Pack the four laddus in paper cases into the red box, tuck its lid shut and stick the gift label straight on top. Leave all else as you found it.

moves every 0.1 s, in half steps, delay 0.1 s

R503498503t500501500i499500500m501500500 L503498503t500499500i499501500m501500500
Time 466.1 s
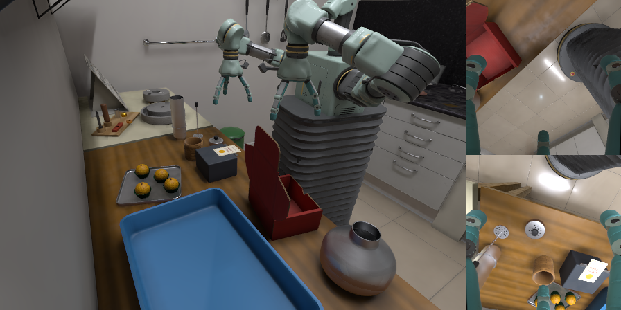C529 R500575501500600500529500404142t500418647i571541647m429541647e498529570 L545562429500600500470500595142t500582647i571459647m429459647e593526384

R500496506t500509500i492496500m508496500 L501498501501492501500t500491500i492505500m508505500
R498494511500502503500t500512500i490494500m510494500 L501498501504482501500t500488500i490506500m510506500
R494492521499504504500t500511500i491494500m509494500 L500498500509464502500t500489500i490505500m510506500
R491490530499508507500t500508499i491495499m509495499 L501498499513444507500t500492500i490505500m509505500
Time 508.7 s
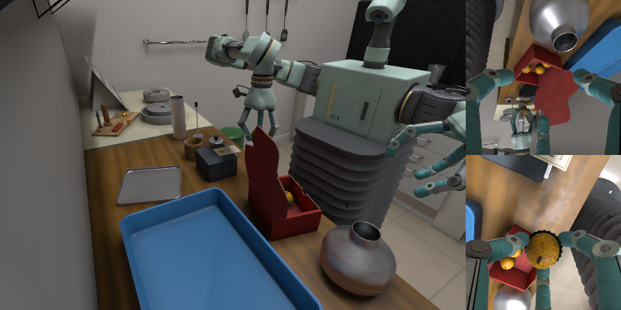C529 R526581421501600497594500534040t500472646i525514646m476513646e491530486 L588563347449582524482517403081t500549647i542476647m458476647e679550328

R583538405504502487500i496496498
R568554386504504487500
R559558380502504489500
R547556388501504490500
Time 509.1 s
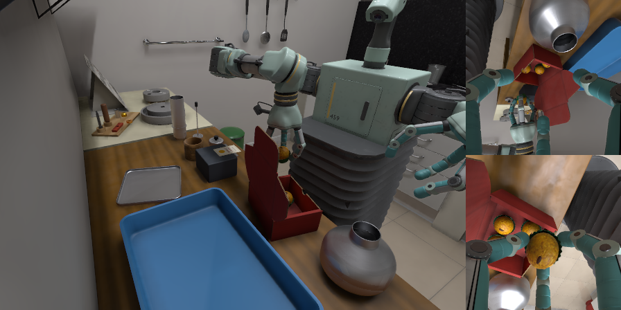C529 R540587405508600500594493532040t500472646i525514646m476513646e496535463 L588563347449582524482517403081t500549647i542476647m458476647e679550328

R533550402500502492500
R517538431500502494500
R504524457
R498510482
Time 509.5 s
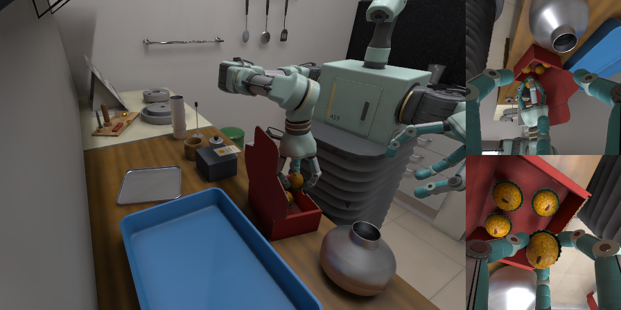C529 R547598385514599502594486530040t500472646i525513646m477513646e504543447 L588563347449582524482517403081t500549647i542476647m458476647e678550328

hold
hold
hold
Rt500505498i496498499m503496499
hold
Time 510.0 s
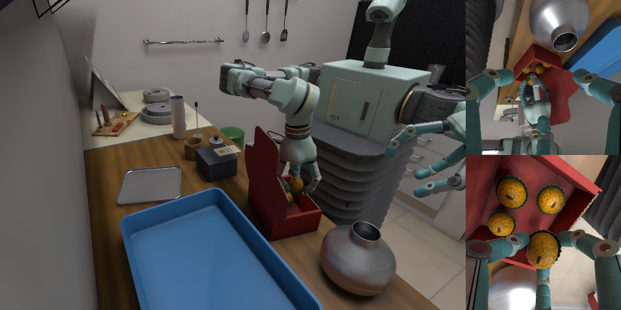C529 R547599384514599501595486530039t500472646i525513646m477513646e505544445 L588563347448582524482517403081t500549647i542476647m458476647e678550328

hold
R499496504
hold
hold
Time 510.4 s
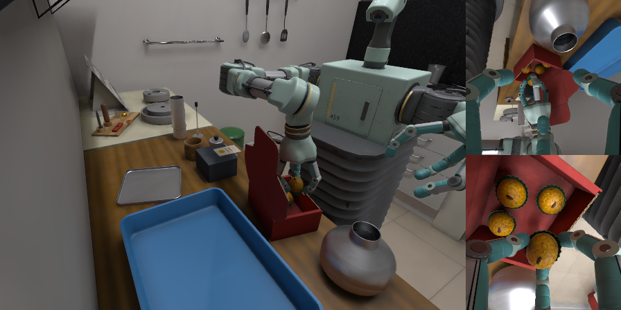C529 R547599384514599501595486530039t500472646i524514646m476512646e505544445 L588563347448582524482517403081t500549647i542476647m458476647e678550328

hold
R499512501
R497530500e500530494
R497556500i497497499m504498499
R499570501
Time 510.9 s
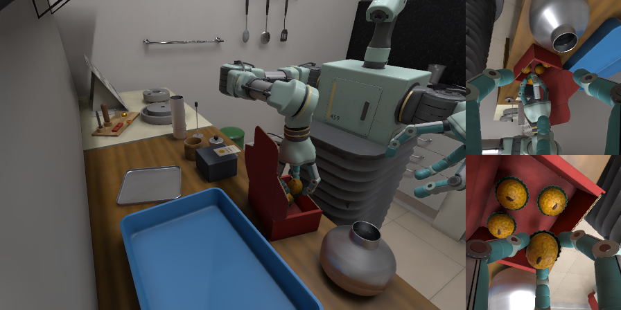C529 R546601384514599501595486530039t500472646i524514646m476512646e504545445 L588563347448582524482517403081t500549647i542476647m458476647e678550328

R503572503
R504562504
R504542504
R503526503
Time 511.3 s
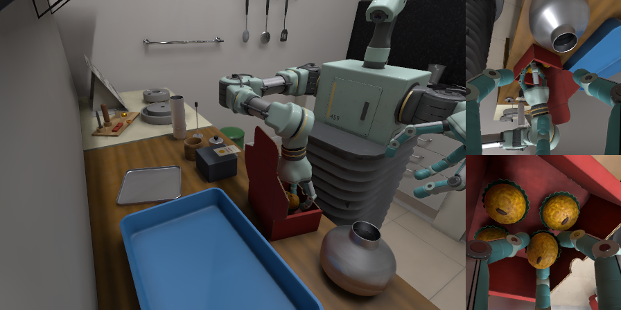C529 R547614383514599501595486530039t500472646i524513646m477512646e504555444 L588563347449582524482517403081t500549647i542476647m458476647e678550328

hold
hold
hold
Rt500503499i498498499m503498499
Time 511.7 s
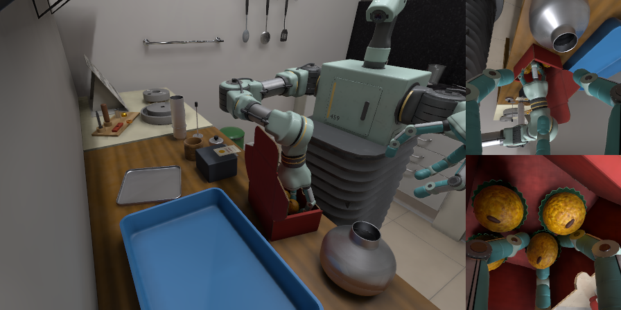C529 R547618383514599501595486530039t500472646i524513646m477512646e504557444 L588563347448582524482517403081t500549647i542476647m458476647e679550328

Rt500501500i499499500m501499500
Rt500499500i501500500m499500500 L500496503
Rt500498500i502501500m498501500
Rt500497500i503502500m497502500
Rt500496500i504502500m496502500
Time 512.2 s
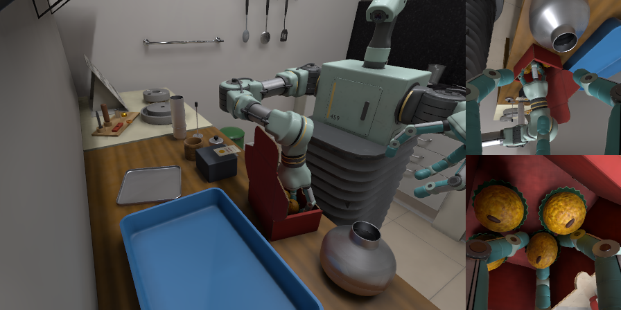C529 R547618383514599501595486530041t500471646i525514646m476513647e504557444 L588563347449582524482517403081t500549647i542476647m458476647e678550328

Rt500492500i508505500m491505500
Rm493505500
Rt500495501
Ri503502501
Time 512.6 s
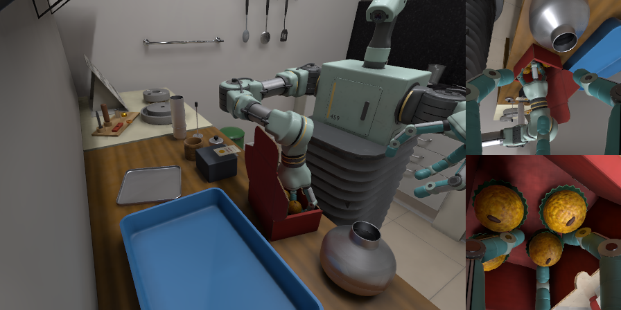C529 R547618383514599501595486530057t500464646i532518646m469517647e504557444 L588563347448582524482517403081t500549647i542476647m458476647e678550328

Rm499501500
Rt500499500
R500496503
R500486503
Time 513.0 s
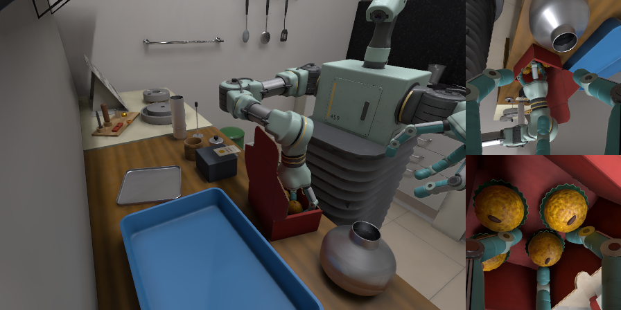C529 R547618383514599501595486530062t500461647i534519647m467519647e504557444 L588563347449582524482517403081t500549647i542476647m458476647e678550328

R497470503
R497442503
R495418506499500499500i499500500
R495402514491504498500
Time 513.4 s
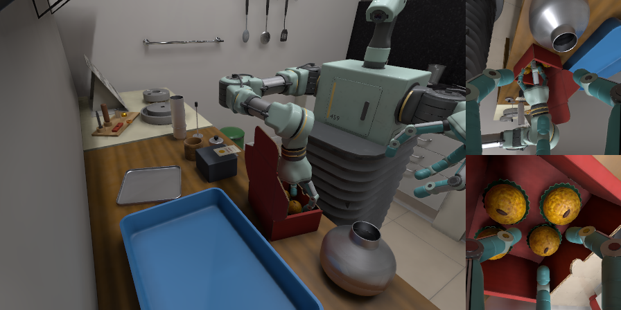C529 R546611383514599501595486530062t500461647i534520647m466519647e504554445 L588563347449582524482517403081t500549647i542476647m458476647e678550328

R494396530484508496500
R492402553471516493500
R487408573461522489500
R476416584456526486500
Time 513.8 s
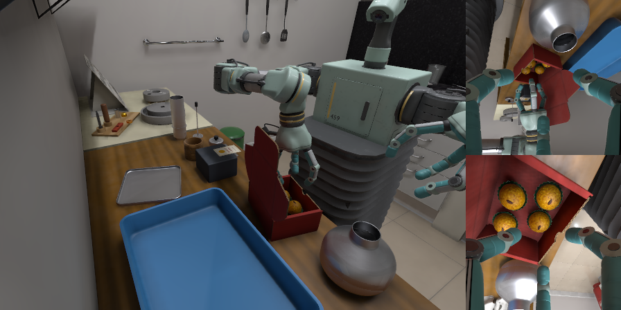C529 R545593389516598487596487525062t500461647i534520647m466519647e499545453 L588563347448582524482517403081t500549647i542476647m458476647e678550328

R467420586457524485500
R456422582460522485500
R448424580463520484500
R436428575463520484500
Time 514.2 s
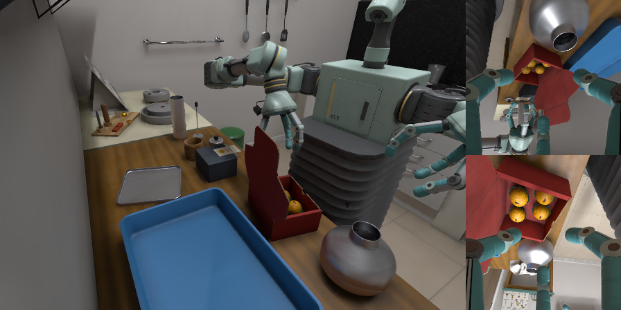C529 R538578403521588458598483514062t500461647i534520647m466519647e489548479 L588563347448582524482517403081t500549647i542476647m458476647e678550328

R428436572464520483500
R423444565464518480500
R424452558465516482500
R439464545473512485500
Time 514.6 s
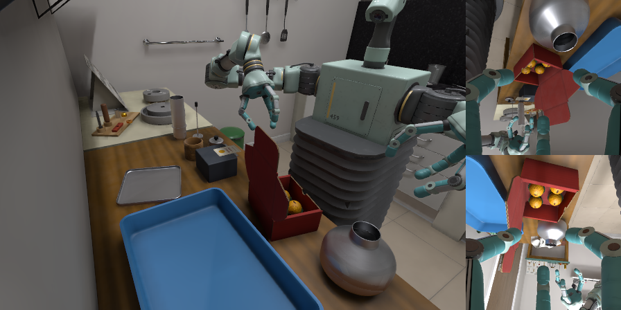C529 R525566415524573436596474506062t500461647i534520647m466519647e487555507 L588563347448582524482517403081t500549647i542476647m458476647e679550328

R457476531481508491500
R478488515488504495500
R492494506
hold
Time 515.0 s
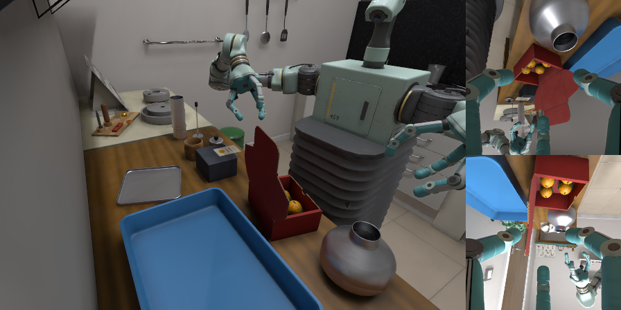C529 R517562420524563427595470505062t500461647i534520647m466519647e489561521 L588563347449582524482517403081t500549647i542476647m458476647e679550328

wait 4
R503500503
hold
hold
R501498501
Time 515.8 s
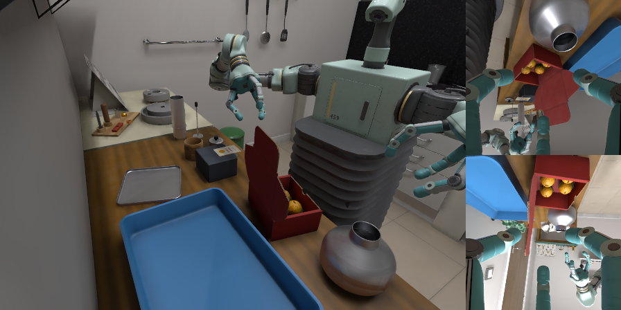C529 R518562420524563426595470505062t500461647i534520647m466519647e490561522 L588563347449582524482517403081t500549647i542476647m458476647e679550328

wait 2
B497503498
B489512490
B478524480
B468533472
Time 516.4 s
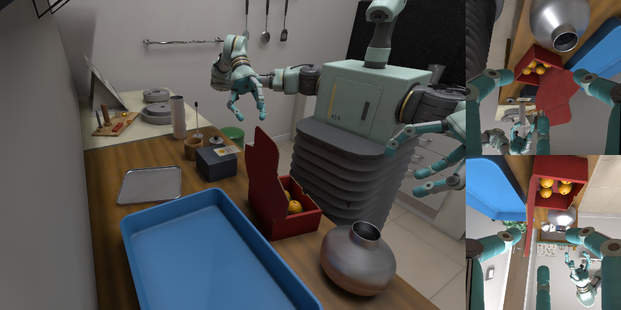C529 R518563421524563426595469504062t500461647i534520647m466519647e493561523 L588563347449583524481517403081t500549647i542476647m458476647e680550327

B464537469
B466536470
B473529475
L486502501 B484517485
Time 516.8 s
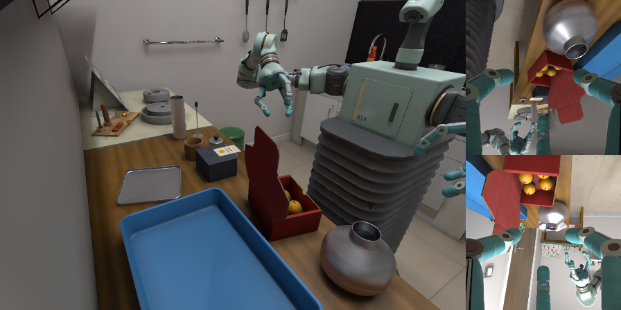C529 R540561427516563424595470495062t500461647i534520647m466519647e518561530 L603563346451582529472517405081t500549647i542476647m458476647e688550319

hold
hold
hold
hold
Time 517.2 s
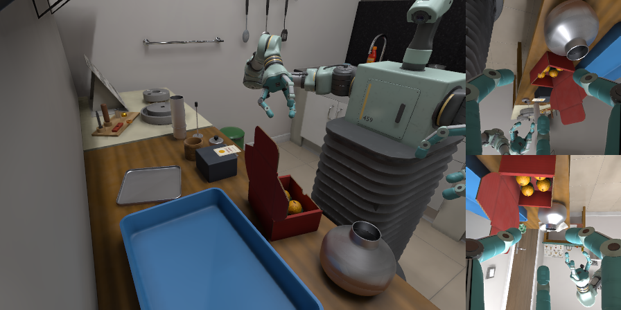C529 R540563427515563424595469493062t500461647i534520647m466519647e526561532 L601563346452583530471517406081t500549647i542476647m458476647e689550315

R514492499501500501500
hold
hold
hold
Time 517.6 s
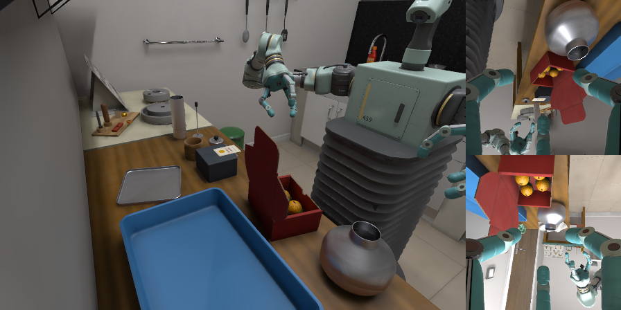C529 R542562427515564424595470493062t500461647i534520647m466519647e526561531 L603563346452582530471517406081t500549647i542476647m458476647e690550316

hold
hold
hold
R495488493 L495506512500498497500
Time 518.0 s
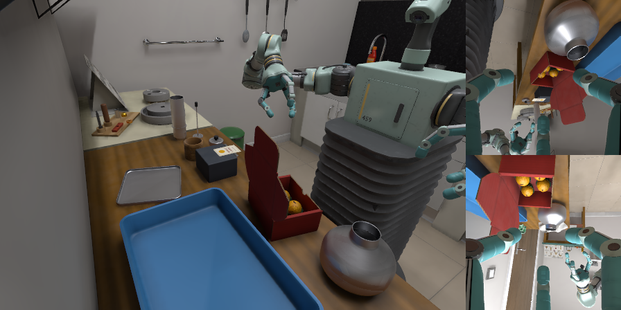C529 R541562427515564424595469493062t500461647i534520647m466519647e526561531 L602563346452582530471517406081t500549647i542476647m458476647e690550316

R485478484 L482516522497494494500
R469462466 L462532541495490487500
R456454454 L447544554494486483500
R445460438 L436554569494482480500
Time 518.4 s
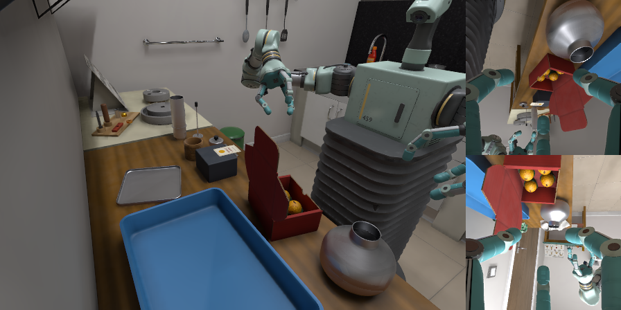C529 R537558423515564424595469493062t500461647i534520647m466519647e524559527 L598567351455585527476517404081t500549647i542476647m458476647e685550314

R438474432 L434558575492480479500
R433496425 L431560578491480478500
R431512425 L431562578491480478500
R434528430 L431562578489480479500
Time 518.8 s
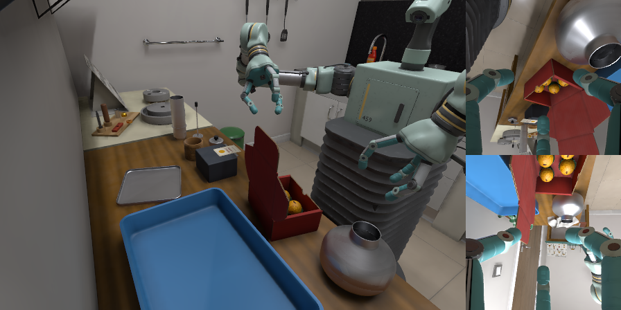C529 R525554409516564425595469493062t500461647i534520647m466519647e521555514 L585579363465592517490514402081t500549647i542476647m458476647e660550313

R441532440 L431562578491478481500
R457530458 L431560578489478482500
R472524471 L432560576488478481500
R485514486 L435558573487480482500
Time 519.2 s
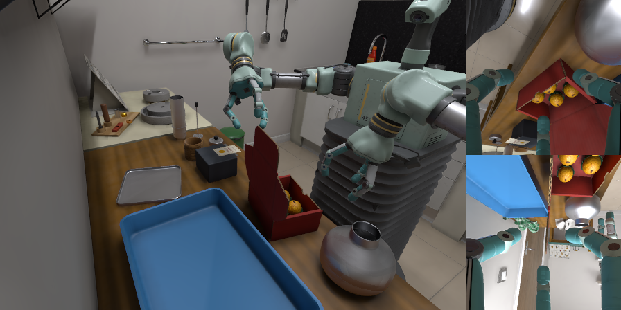C529 R515560399516564425595469493062t500461647i534520647m466519647e519557503 L572591377476597507505508400081t500549647i542476647m458476647e632550319

R495506493 L440554567490480485500
L454542553491484489500
L470528535494490492500
R503496500 L484512518
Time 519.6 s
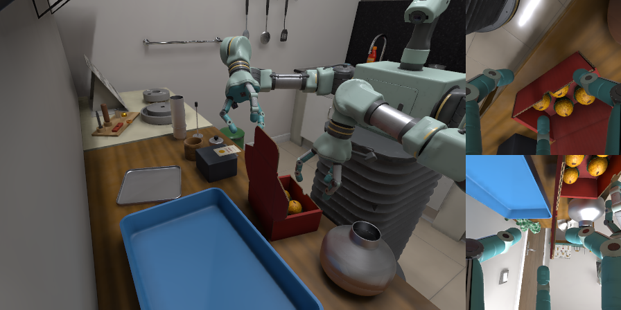C529 R513562397515564424595469493062t500461647i534520647m466519647e519558502 L562601388486599498517500401081t500549647i542476647m458476647e610552331

L496504507500498500500
hold
hold
hold
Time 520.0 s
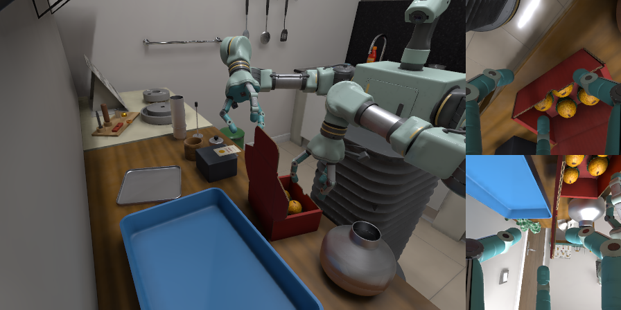C529 R513562397515564424595469493062t500461647i534520647m466519647e519558502 L560602390486599497519500402081t500549647i542476647m458476647e606552334

hold
L501498499
L503498497
L504498496
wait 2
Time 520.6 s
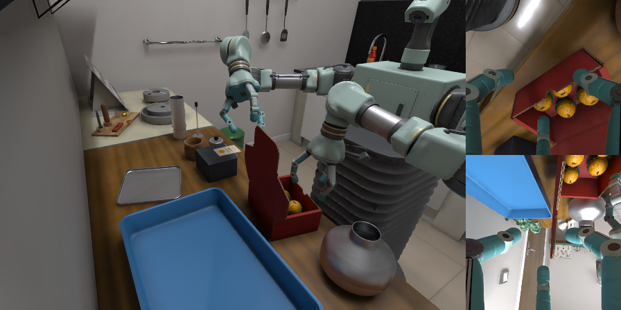C529 R513562397515564424595469493062t500461647i534520647m466519647e519558502 L560602389486599497518500402081t500549647i542476647m458476647e607552333

hold
R504504493 L501506501
R506512484 L501516501500502500500
R510522471 L500530500500504500500
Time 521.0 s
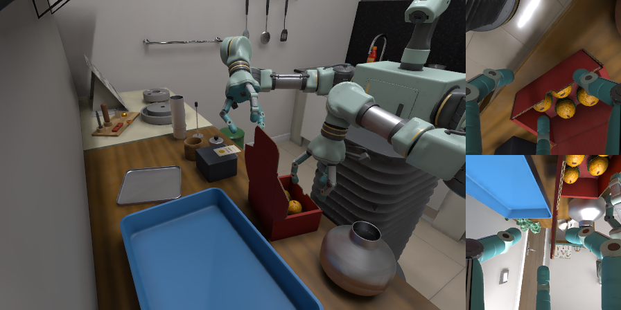C529 R513562397515564424595469493062t500461647i534520647m466519647e519558501 L560603389486599497518500402081t500549647i542476647m458476647e607553333

R511528461 L501536499500506500500
R512532457500500503500 L503534497500512500500
R511532459499498507500 L504524496500520500500
R510522468496488516500 L504512496500526500500
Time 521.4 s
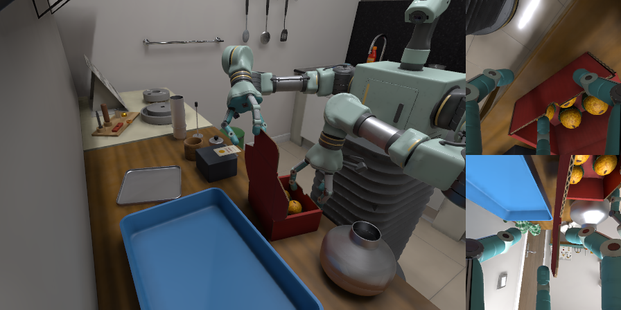C529 R514567391515564424595470493062t500461647i534520647m466519647e519561497 L560609389487599498515500401081t500549647i542476647m458476647e607557333

R509512481494480527500 L506504497500524500500
R510500493492476539500 L504500498500516500500
R513494501491476548500 L503498500500508500500
R517492505489480553500
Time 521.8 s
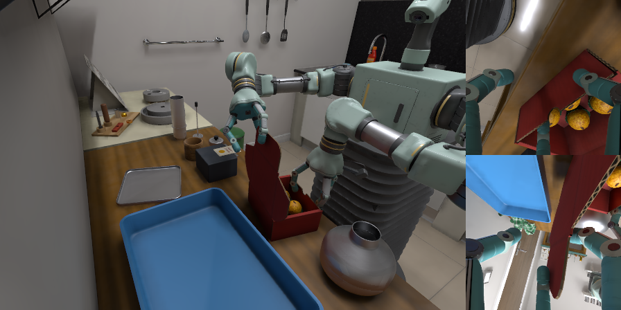C529 R516571386512563424599488506062t500461647i534520647m466519647e520562494 L561611388487599500500500400081t500549647i542476647m458476647e609558332

R520494505489482553500
R520496505489484553500m501502500
R519498504489484553500i501495499
R519502504491482554500i501494499m502504500 Lt500500499
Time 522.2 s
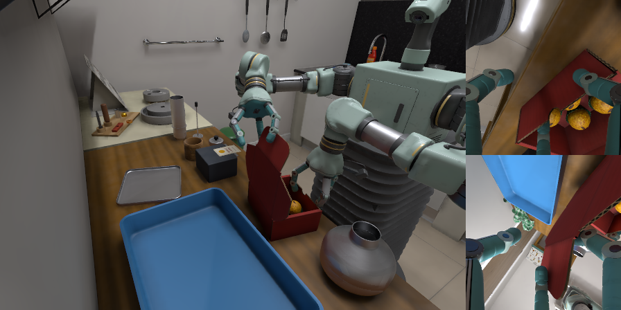C529 R519569387500560420596522517064t500461647i533524647m465517647e519562498 L561611388486599500499500400082t500549647i542476647m457476647e609558332

R516506504493480551500i501494499
R511508502497482544500i501493500m503505500
R508508500500484533500
R506506500501490520500i504493501m503505500
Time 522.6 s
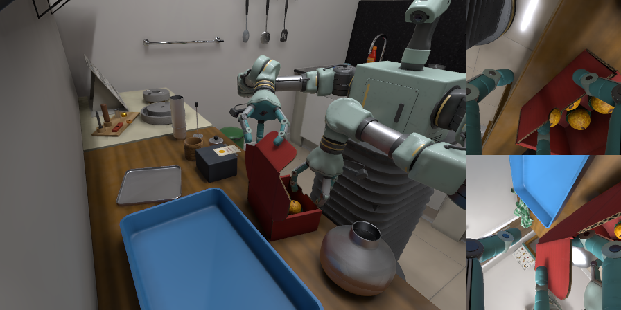C529 R522570387492556417583550526061t500461647i530522646m465517647e520562501 L561611388486599500499500400082t500549646i542476647m457476647e609558332

Ri505493501m503506500
Ri507493501 Lt500501501m502499500
Rm503507500
Ri508494501
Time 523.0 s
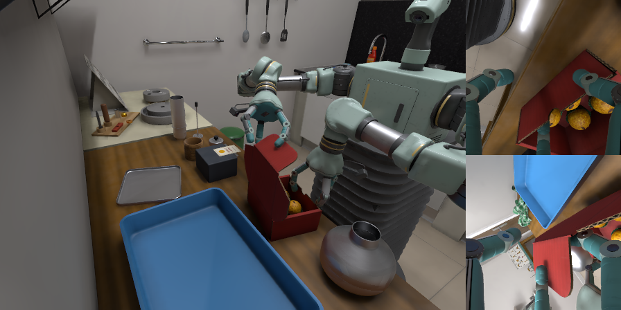C529 R522571387491555417579555528060t500461647i530520646m466517647e520562501 L561611388487599500499500400082t500549646i542476647m457475647e609558332

Ri508494501m502508500 Lm502500500
Ri509495501m502508500
Rm501509500
Ri509496501
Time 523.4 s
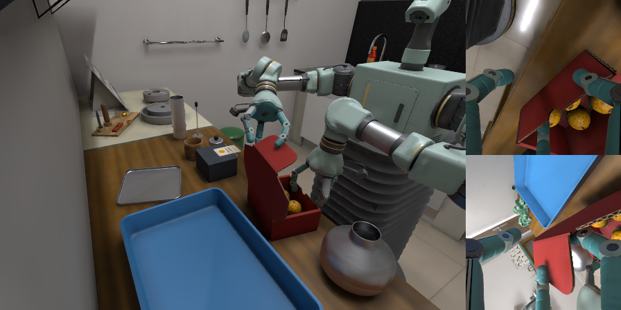C529 R522570387491555417579555528059t500461647i532518646m468518646e520562501 L561611388486599500499500400082t500549647i542476647m457475647e609558332

Rm500508500 Lm503500500
Ri509496501
Ri509497500m499507500
Ri509497500
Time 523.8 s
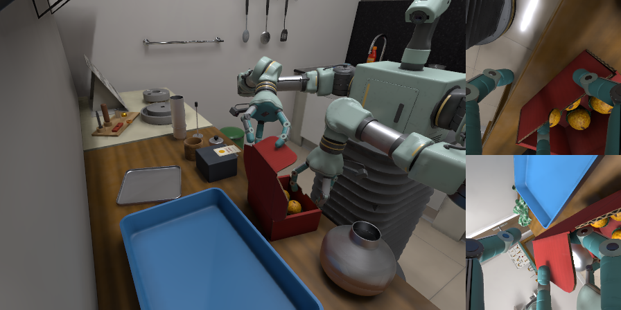C529 R522570387491555417579555528061t500461647i533518647m468520646e520562501 L561611388486599500499500400082t500549647i542476647m457475647e609558332

Rm499507500
R500506503i508497500m498506500
R504512504
R509520505501498501500m498506501
R512530505 Lm503500500
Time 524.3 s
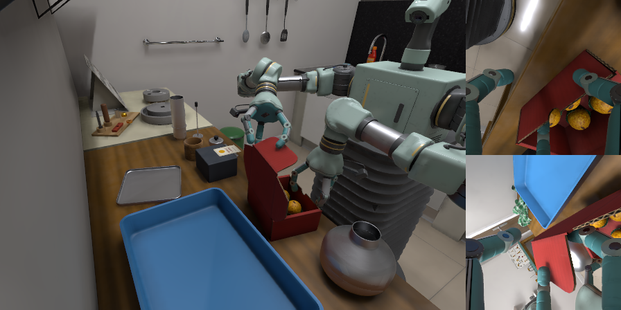C529 R522572387491555417579555528063t500461647i535519646m466521646e520562501 L561611388486599500499500400082t500549647i542476647m457475647e609558332

R510538504501500499500i505498501
R506544503500504494500
R503542500500506492500m501504501 Lt500501499
R500532500i501499500m502502501 Lm504500500
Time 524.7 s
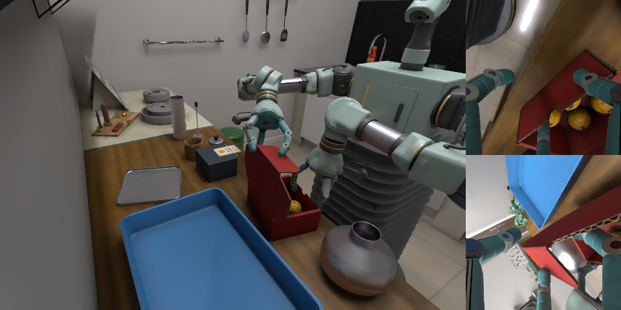C529 R524577388492555417579554528067t500461647i539517647m464523647e520566503 L561611389487599500499500400082t500549647i542476647m457475647e609558332

R500516500500504494500i499499500m503501500
R500496500501504496500m504500500
R499476499501506490500i498499500m505499500
R496456499501512479500i495502499m506498499 L501498501499496501500
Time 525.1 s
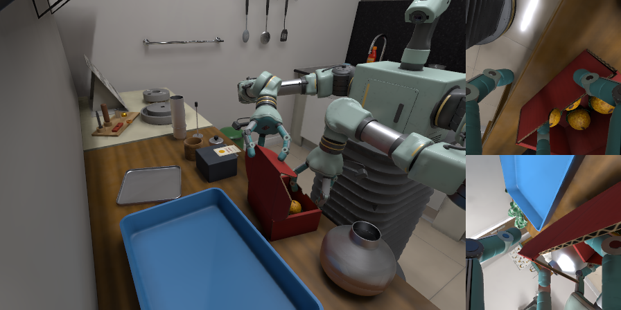C529 R524580388492555417582551526068t500461647i539517647m463523648e520569503 L560611388487599500499500400082t500549646i542476647m458476647e609558332

R492448503499520466500 L501494501499490501500t500500501
R488450510498526460500i496503500m505498499 L500486506500480500500
R484460523497526462500m503498499 L500472503500474500500m502501499
R483472542499516475500m500498500 L500450497499478501500
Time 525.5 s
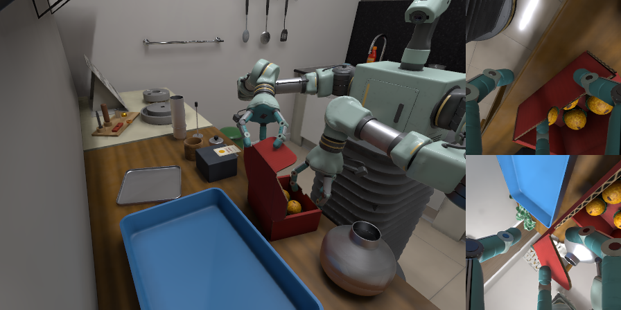C529 R521572389493556417594532514062t500461647i534519647m468521647e520566502 L560610389486599499508500400081t500549647i542476647m460475647e608557332

R480482557501510487500m498499500 L505432477499488504500m498500500
R477484563506510497500 L511426447499502510500
R470488556513518498500m498500500 L517428417496514513500m497500501
R461498543525536496500 L520430399495522517500m498500500
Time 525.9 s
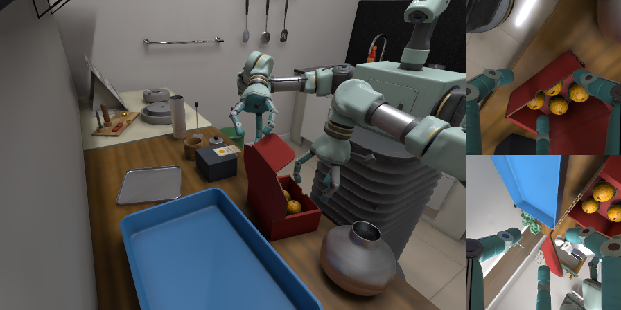C529 R517569399491558419597524506062t500461647i534520647m467520647e520564509 L561598383483598497514499401081t500549647i542476647m459476646e611551330

R447516533535552494500 L521432392495524517500
R439534531541564497500 L516432392495526517500
R440544529537568501500 L503432397494526519500
R453542524531568507500 L481428403491528522500
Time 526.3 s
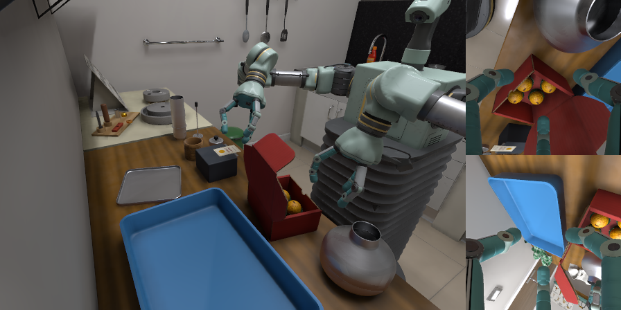C529 R506573406469574440595522479062t500461647i534520647m466520647e520555509 L563586363471596497498497400082t500549647i542476647m458476646e629544320

R468534511524558509500 L463430411488530525500
R481522494516538506500 L446434417485532525500
R489514482507520504500 L432450429485530525500
R495506485 L413478452485528522500
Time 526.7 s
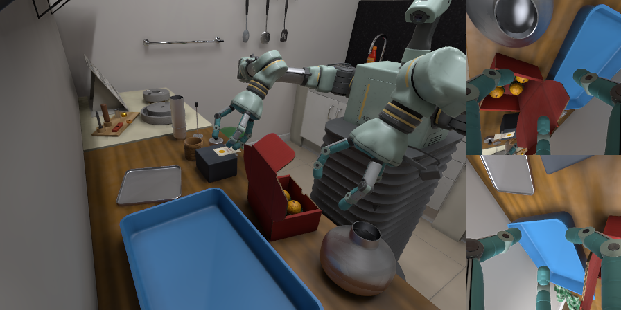C529 R499580408450579464583531453062t500461647i534520647m466520647e520548498 L556574346457590498480488403082t500549647i542476647m458476646e640541317

L397508473487526520500
R501498501500500500500 L385528486485524519500
L385534492487520520500
L392534501488518519500e433534525
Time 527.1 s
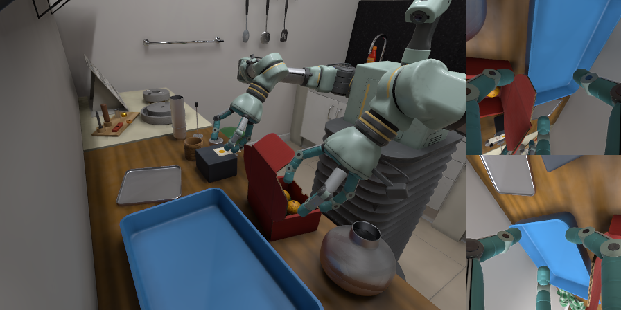C529 R499581406449579466582532452062t500461647i534520647m466520647e520547495 L536575340446584499466477409082t500549647i542476647m458476646e633544319

L411528508489514515500e440524526
Re500496500 L438518517493508510500
L465510520
L486502515
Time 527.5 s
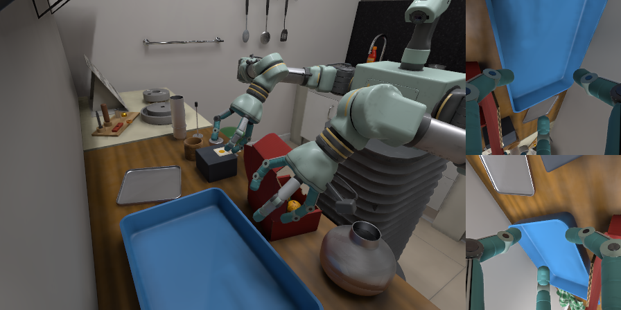C529 R499581406449579466582532452062t500461647i534520647m466520647e520547495 L520580341439579499461469413082t500549647i542476647m458476646e623549323

hold
hold
L501496501500502500500
hold
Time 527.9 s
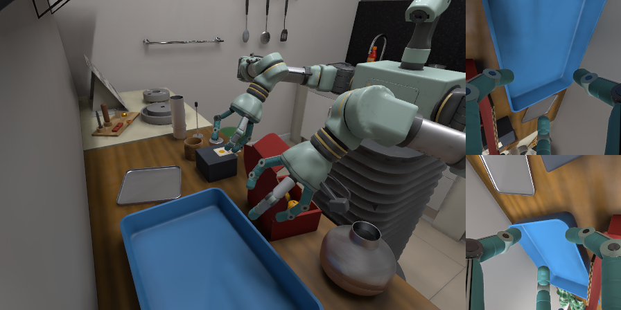C529 R499581406449579466582532452062t500461647i534520647m466520647e520546495 L519581342439579499461468413082t500549647i542476647m458476646e621549324

L501496501
hold
R503498500t500494500i506503500m494503500 L503498503
R503498497t500490500i509505500m491505500 L503498506
R505498494 L503498508
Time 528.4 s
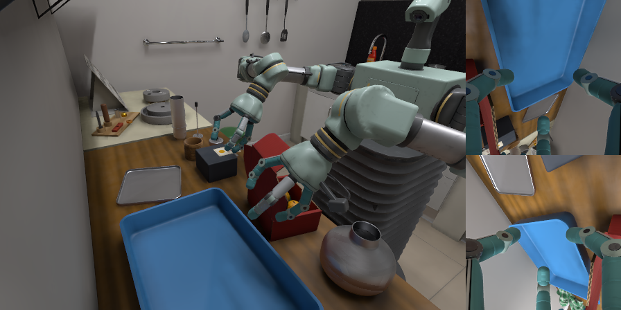C529 R499581406449579466582532452064t500460647i535520647m466520647e520546495 L519580342439579499461469414082t500549647i542476647m458476646e621549324

R508498491501500499500 L505498513499498499500
R512498490 L506498514
R515496492500498500500 L510498515
R520496496497498503500 L515498516500500503500
